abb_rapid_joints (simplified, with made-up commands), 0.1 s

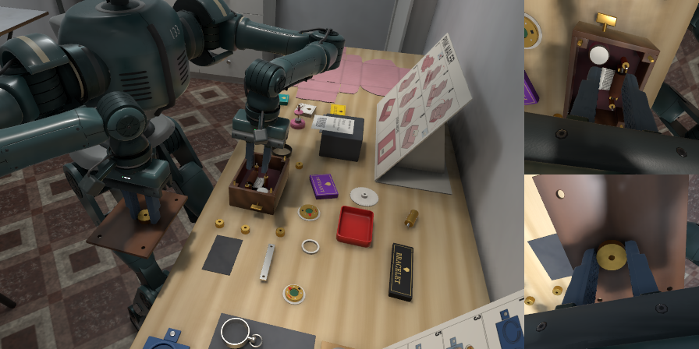R joints 98 62 -91 135 -83 92 -41, 319 -215 133, 0 0 -100, -92 -40 0, 29. L joints 85 26 -81 111 -88 97 19, 372 48 120, -5 -3 -100, -91 -41 6, 24. Torso joints 330. Base. Camera 804 -472 646, -48 60 -63, 77 64 2
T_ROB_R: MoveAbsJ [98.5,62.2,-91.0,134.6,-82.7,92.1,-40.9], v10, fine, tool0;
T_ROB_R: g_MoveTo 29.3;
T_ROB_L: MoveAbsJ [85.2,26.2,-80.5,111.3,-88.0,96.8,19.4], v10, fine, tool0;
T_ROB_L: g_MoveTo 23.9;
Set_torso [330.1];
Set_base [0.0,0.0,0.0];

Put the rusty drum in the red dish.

T_ROB_R: MoveAbsJ [98.5,62.1,-91.0,134.6,-82.6,92.2,-40.8], v10, fine, tool0;
T_ROB_R: g_MoveTo 0.1;
T_ROB_L: MoveAbsJ [83.0,32.9,-80.5,120.3,-87.4,96.2,20.7], v400, fine, tool0;
Set_base [-0.1,0.0,0.0];
